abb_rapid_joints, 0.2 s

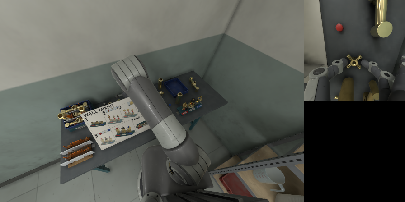R joints -37 49 -17 92 6 49 -19, 601 257 27, 0 0 -100, 95 31 0, 40, tips 0 -33 176, 30 125 157, 0 31 178, -30 122 159. Torso joints 809. Camera 13 148 819, 59 -8 -80, -13 -99 0
MoveAbsJ [-37.4,48.9,-16.6,91.7,5.8,49.0,-18.9], vmax, fine, tool0;
g_MoveTo 40.4;
Set_thumb [0.0,-32.9,175.7];
Set_index [30.3,124.7,156.8];
Set_middle [0.0,30.8,178.2];
Set_ring [-30.3,122.5,159.0];
Set_torso [809.1];

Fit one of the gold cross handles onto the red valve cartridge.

g_MoveTo 32.5;
Set_thumb [0.0,-28.3,175.7];
Set_index [30.3,124.3,156.9];
Set_middle [0.0,26.3,178.2];
Set_ring [-30.3,124.5,157.0];
